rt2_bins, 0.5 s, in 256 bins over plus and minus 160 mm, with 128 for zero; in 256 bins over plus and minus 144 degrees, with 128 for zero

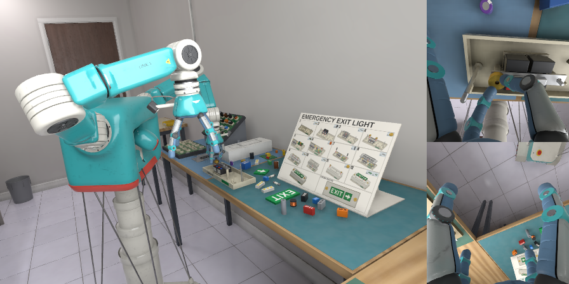R 382 -395 310, 0 1 -100, 64 77 1, 126, tips 0 -73 123, 72 0 123, 0 72 123, -72 0 123. L 366 245 70, -1 0 -100, 99 -16 -1, 11, tips 0 13 123, 96 0 109, 0 -12 123, -96 0 109. Base. Camera 501 -1068 486, -10 96 -25, 99 8 -11

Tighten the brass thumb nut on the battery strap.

0 128 128 128 128 128 128 0 128 128 128 128 128 128 128 128 128 128 128 128 128 128 134 128 128 153 228 128 128 128 128 128 128 128 128 127 128 128 128 128 128 128
